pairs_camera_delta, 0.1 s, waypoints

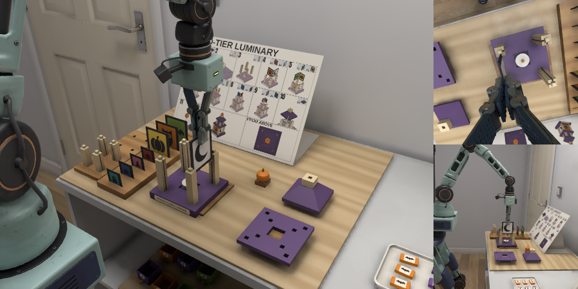R -37 -22 905, 3 85 52, -83 -27 49, 1. Base. Camera 1447, -3 -85 -53

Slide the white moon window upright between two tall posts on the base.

position x=+1 y=+13 z=+8 rotation rx=+0.2 ry=+0.4 rz=+0.1 grip=-1 | base forward=+0 left=+0 turn_left=+0.0
